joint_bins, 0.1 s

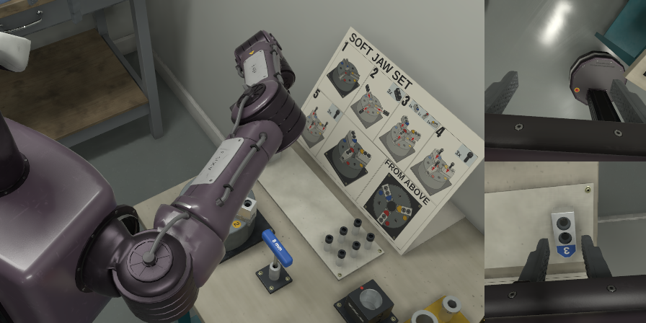R joints 97 2 -131 48 -62 31 -12, 631 -103 927, 0 0 -100, 46 89 0, 38. L joints -25 145 26 90 -78 48 121, 495 347 1214, 0 0 -100, 0 -100 0, 110. Torso joints 780. Base. Camera -191 -500 1973, 55 31 -78, 51 -86 1

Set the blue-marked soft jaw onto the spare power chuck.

126 127 128 126 129 128 128 87 128 128 128 128 128 128 128 255 128 128 128 128
